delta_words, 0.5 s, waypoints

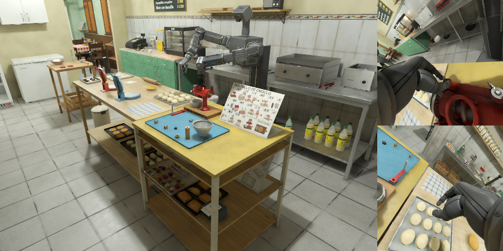R -54 485 2155, 0 100 -1, -88 0 -48, 5, tips 13 27 105, 13 52 105, 6 37 62, -8 34 55, -18 33 50. L 104 532 1971, 0 100 1, -10 1 -100, 3, tips 22 -29 104, 13 -53 105, 6 -37 56, -9 -35 50, -18 -34 45. Base. Camera 765, -1 42 91, 100 3 0

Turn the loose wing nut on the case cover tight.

R right 1 up 1 tipaway 0 open 1t500500500i500500500m500500500r500500501l500500500 L right 1 away 1 cw 7 close 1t491500500i500504499m500500503r500500503l500500502 B500500500
